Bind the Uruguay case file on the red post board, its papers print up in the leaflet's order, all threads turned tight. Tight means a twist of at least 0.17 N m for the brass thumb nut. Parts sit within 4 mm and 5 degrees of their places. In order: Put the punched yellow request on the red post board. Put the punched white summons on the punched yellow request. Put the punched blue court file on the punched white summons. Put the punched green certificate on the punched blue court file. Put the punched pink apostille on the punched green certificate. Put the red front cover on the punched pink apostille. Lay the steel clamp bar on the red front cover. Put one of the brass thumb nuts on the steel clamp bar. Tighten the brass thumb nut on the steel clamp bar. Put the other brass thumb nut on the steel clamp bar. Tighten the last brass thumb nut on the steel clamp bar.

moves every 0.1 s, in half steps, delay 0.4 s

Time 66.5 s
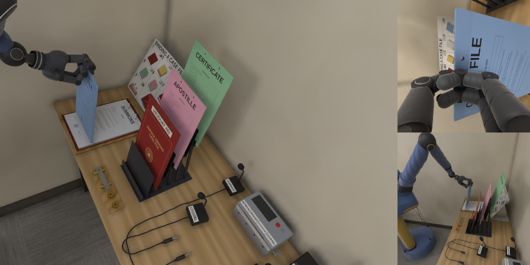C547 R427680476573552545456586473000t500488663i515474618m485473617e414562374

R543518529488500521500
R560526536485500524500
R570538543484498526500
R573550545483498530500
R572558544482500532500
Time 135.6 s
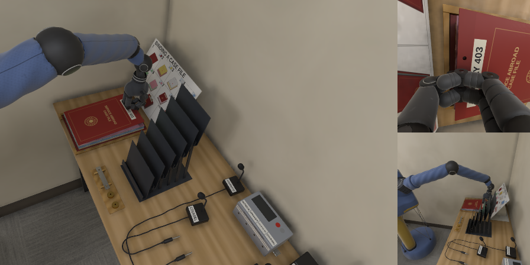C547 R462744498484598490417481447000t500502662i515474619m485474618e426613410

Rt500492500i500499500m500499499
Rt500492500
Rt500490501i500499499
Rt500490501
Rt500492500
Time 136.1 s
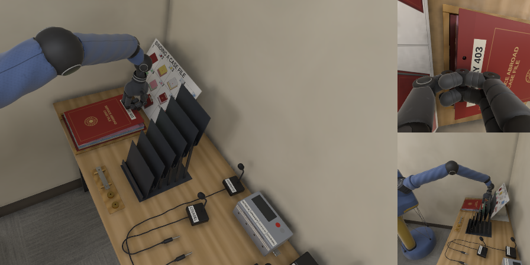C547 R462743498484598490417481447000t500491661i515475620m485476620e426613410

Rt500492499
hold
Rt500499498
R500496497502500497500t500506497
R501494498505500494500t500512496
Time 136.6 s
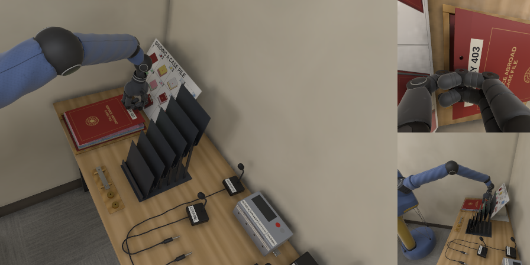C547 R462743498484598490417481447000t500481659i515475619m485475619e426613410

R501492498504500491500t500514497
R500492500505500489500t500513498
R500494500507500490500t500511501
R503494500507500490500t500505503i500501501m500500501
R503494500507500490500t500497506i500501502
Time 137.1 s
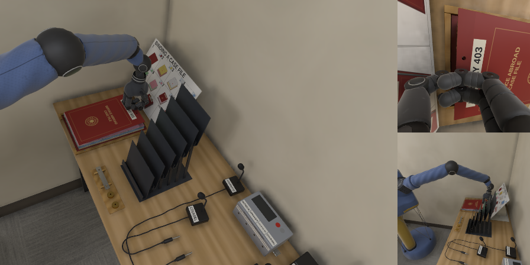C547 R463743498487599492417484447000t500485657i515474619m485475619e427612409

R502494501507500490500t500485508
R502494501507502490500t500484507i500499500
R502494501505502489500t500486505i500499499
R503498500505500489500t500488502
R503496500506500492500t500499500
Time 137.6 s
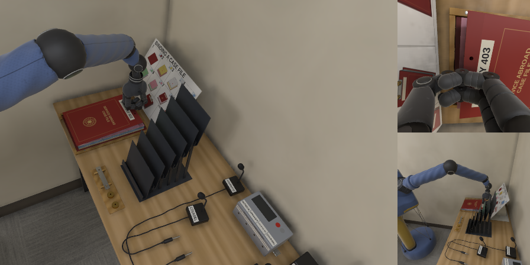C547 R464743499496600498416496447000t500489664i515475620m485475619e430609402

R501494498506500492500t500505499
R503494500507500490500t500507499
R502494501507500490500t500505499
R500494500507500490500t500503499
R498494499505500489500
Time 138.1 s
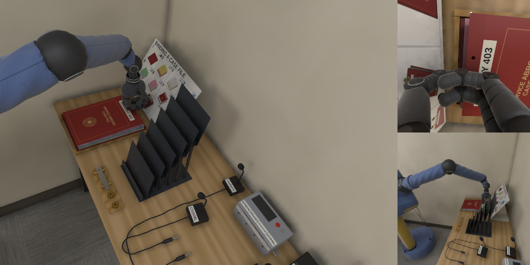C547 R465743500505600503415506447000t500478668i515474619m485475619e432607399

R500492497504500491500
R497490498505500494500
R495492496505500494500
R495494494
R492494494
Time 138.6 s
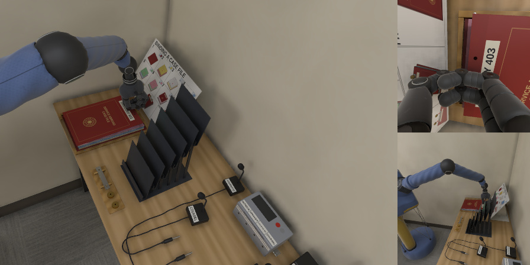C547 R466742500514599508416516448000t500483666i515474619m485474619e433606395

R494496495
R494496495
hold
R495492496
R500482497
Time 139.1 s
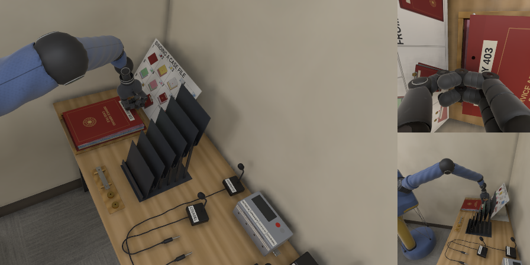C547 R465741500516598510417519448000t500483666i515474619m485474619e434605393

R503472500499500502500
R502464501
R500462500499500502500
R498474499
hold
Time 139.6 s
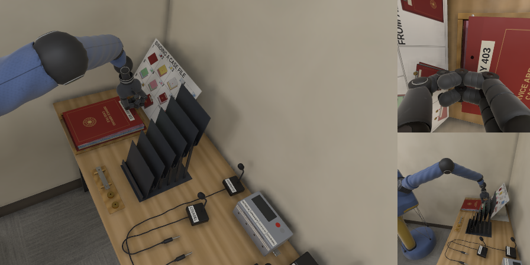C547 R465738499516598510417519448000t500483666i515474619m485474619e434603392

hold
hold
hold
hold
R482496487501500498500
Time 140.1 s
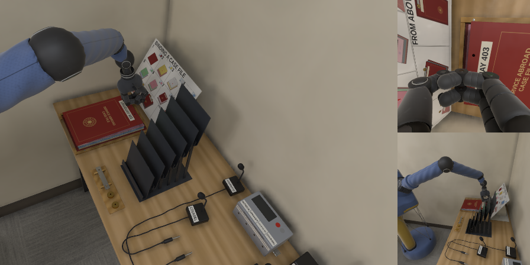C547 R465734500515598509416518448000t500483666i515474619m485474619e433601392

R465498477504500495500
R444500465506500492500e519504467
R430502457507500490500
R420504450507500487500
R414504448507500487500
R411506446507500487500
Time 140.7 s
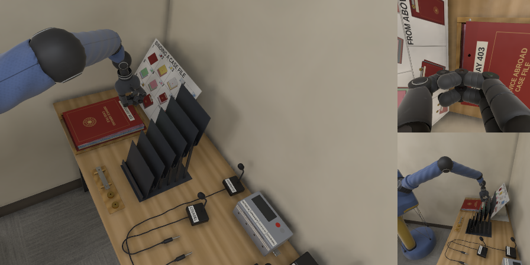C547 R462734497517598510417520448000t500483666i515474619m485475619e434601389

R412508444507500487500
R412506444507502487500
R414506445507502487500
R411506446507500487500
R412506444507500487500
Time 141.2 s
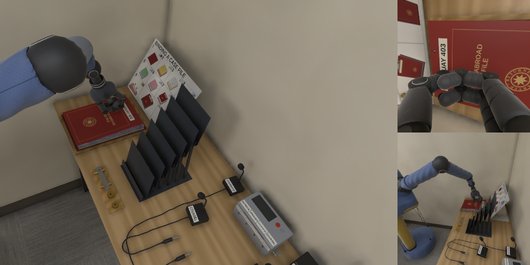C547 R442736485527595517420532450000t500483666i515474619m485474619e438598378

R414506445507500487500
R414506445507500487500
R414506445507500487500
R417508448505500489500
R433514456504500491500
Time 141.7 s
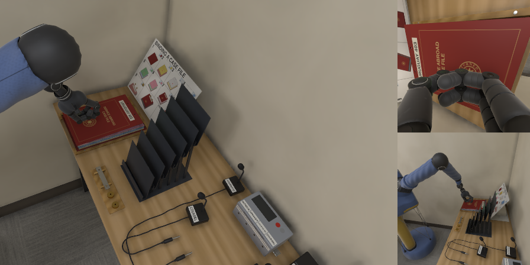C547 R417739470540588524425547454000t500483666i515474619m485474619e432592384

R452522468503500492500e469524567
R476528482e508552537
R496528495e522552514
R506518502e519532501
R508506503e514518495
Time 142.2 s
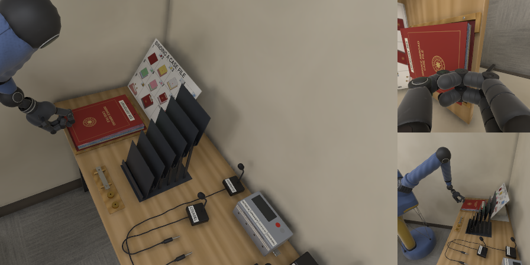C547 R397742457549582530431558457000t500483666i515474619m485475619e417588404

R506498505t500500499e511512491
R506496505t500501498e515510486
R506496502t500499498e515510486
R506498502t500500499e513510489
R503498502t500500499e510510493
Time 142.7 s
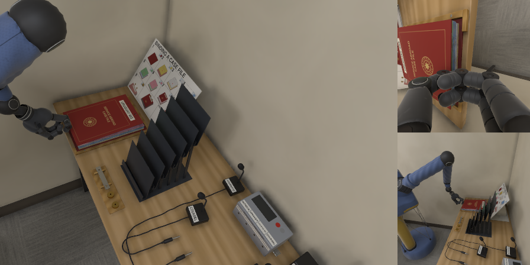C547 R397747457550581530431558457000t500483666i515474619m485475619e419594407

R503498502t500501498e510510493
R505498504t500498499e511512491
R506498502t500494499
Rt500492500
Rt500492500
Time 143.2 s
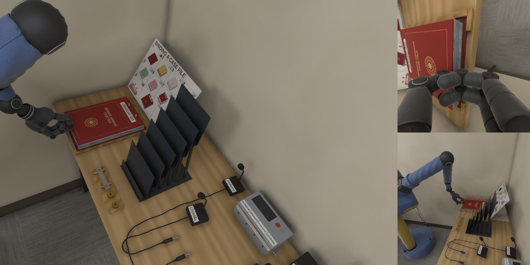C547 R398747458550581530431558457000t500484663i515474619m485475619e421594405

Rt500495499
Rt500501498
R498498499t500507497
R492498494t500512497
R483496490t500510500
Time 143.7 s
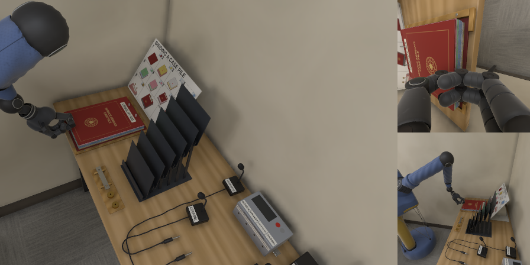C547 R399747458550581530431558457000t500480659i515474619m485475619e422595404

R479490488t500501505
R481484489t500496507
R487472491t500494506
R492460494t500496505
R496454499t500498502
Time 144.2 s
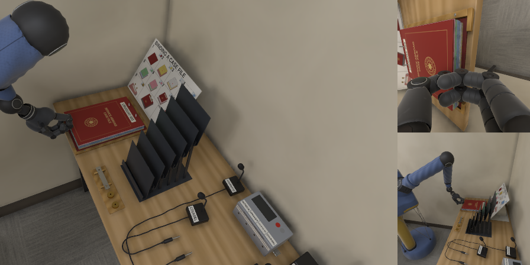C547 R398747458550582530431558457000t500490656i515474619m485475619e421595405

R502456501t500500499
R524470515498500503500t500500498
R549484531494502508500t500500498
R572494544493502513500
R580494550493500513500
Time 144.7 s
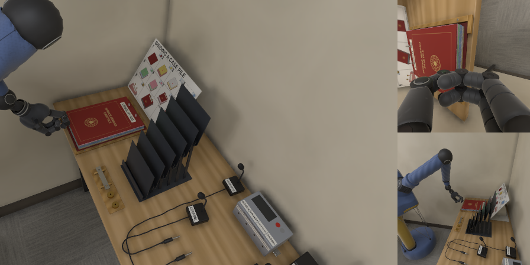C547 R395739456549582530431558457000t500484664i515474619m485475619e420588400

R581492551493498513500
R581492551493498513500
R580492550495500511500
R581492551495500511500t500500501
R581492551493500513500e521534488
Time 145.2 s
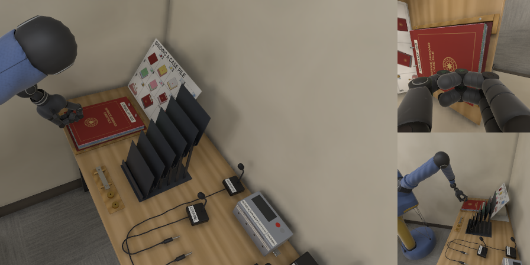C547 R412736466542587525426549454000t500485662i515474619m485475619e435595381

R584492551493500513500t500500502
R584494551495500511500t500499502
R584492551495500511500
R583492552493500513500t500499502
R580492550493500513500
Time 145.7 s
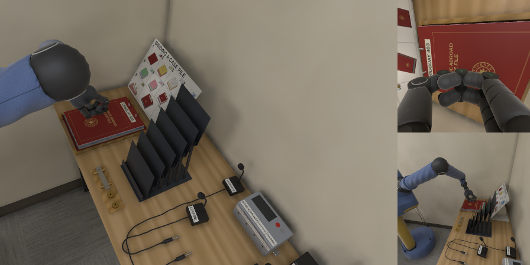C547 R431735479532593519421537451000t500485663i515474619m485475619e441602375

R573492545496500509500
R565492537497500508500
R547492527498500506500
R532494518499500504500
R516496509
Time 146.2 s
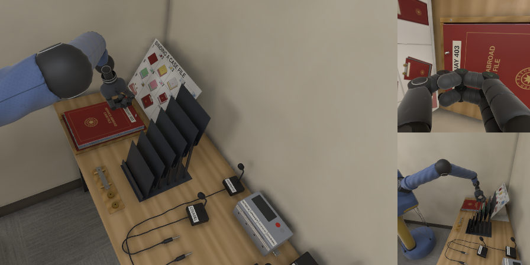C547 R456734494519598511417522449000t500483666i515474619m485475619e438605385

hold
hold
hold
hold
R496476495499500502500t500467511i500511527m500511527
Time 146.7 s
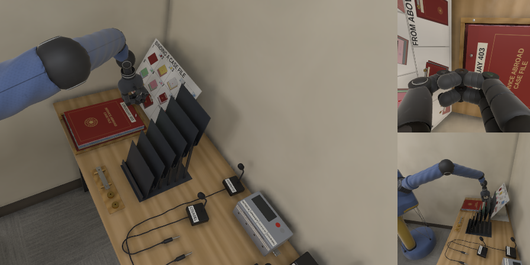C547 R466734500514599509416517448000t500483666i515474619m485475619e436606390

R491458486498500503500t500451511i500551559m500551559
R471458462498500503500
R452472433496500505500t500475500e523498448
R442486416495500506500t500487499e532508432
R437496410495500506500e533516430
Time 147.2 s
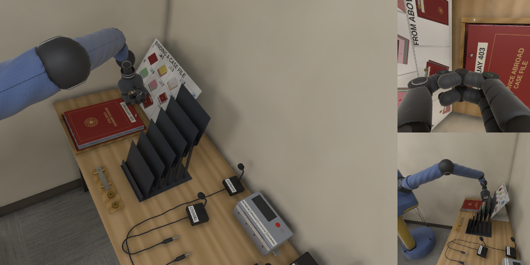C547 R466731499514599509416516448000t500466674i515478635m485479636e436604389

R433502408495500506500t500489500i500499500m500499500
R433504408494500505500t500505501i500493498m500493498
R435502406494500505500t500513500i500501500m500501500
R436502407494500508500t500520499
R448504415t500517499
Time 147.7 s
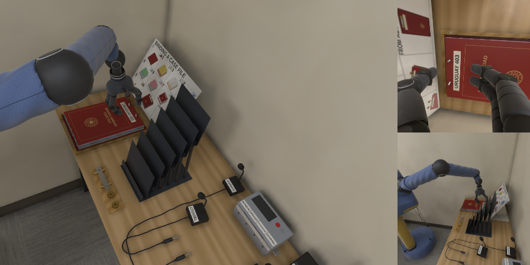C547 R452727481510599507416512448075t500428677i515525678m485525678e444605368

R462504423494500505500t500513499
R470504429t500511499e514520453
R481504434495500504500t500512500e503494458
R488504437t500512500e494468461
R494504437498500503500t500512500e485450462
